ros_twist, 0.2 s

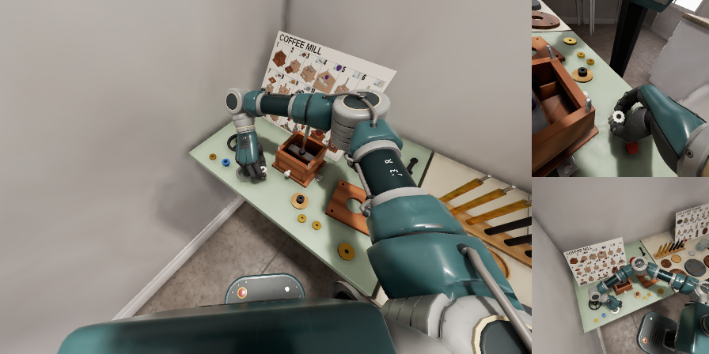R 471 -18 22, -9 -34 -94, -97 24 0, 24, tips 15 27 125, 23 66 125, 6 67 125, -10 40 63, -21 40 58. Base. Camera 124 -6 514, 54 -4 -84, -7 -100 0

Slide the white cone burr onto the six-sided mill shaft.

twist: {linear: {x: 0.000, y: 0.000, z: 0.000}, angular: {x: 0.00, y: 0.00, z: 0.00}}
gripper: {position: 0.010}
thumb: {thumb_x: 0.000, thumb_y: 0.000, thumb_z: 0.000}
index: {index_x: 0.000, index_y: 0.000, index_z: 0.000}
middle: {middle_x: 0.000, middle_y: 0.000, middle_z: 0.000}
ring: {ring_x: 0.000, ring_y: 0.001, ring_z: -0.012}
little: {little_x: 0.001, little_y: 0.005, little_z: -0.007}
cmd_vel: {linear: {x: 0.000, y: 0.000}, angular: {z: 0.00}}
